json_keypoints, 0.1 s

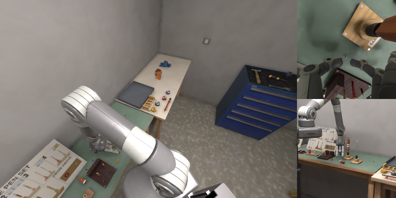R 473 273 894, 0 0 -100, -42 -91 0, 19, tips 0 -22 158, 30 125 157, 0 20 160, -30 125 157. Base. Camera 10 118 1834, 60 -33 -73, -48 -88 0
{"arm": {"points": [472.8, 273.4, 1013.8, 480.8, 290.9, 893.8, 464.5, 255.7, 893.8], "thumb": [0.0, -22.2, 157.8], "index": [30.3, 124.6, 157.1], "middle": [0.0, 19.9, 160.2], "ring": [-30.3, 124.6, 157.1]}, "base": [0.0, 0.0, 0.000]}

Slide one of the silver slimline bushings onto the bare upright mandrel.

{"arm": {"points": [473.4, 274.4, 1000.4, 481.5, 291.9, 880.3, 465.1, 256.8, 880.4], "thumb": [0.0, -22.1, 157.5], "index": [30.3, 124.9, 156.9], "middle": [0.0, 19.7, 159.6], "ring": [-30.3, 124.9, 156.9]}, "base": [0.0, 0.0, 0.001]}
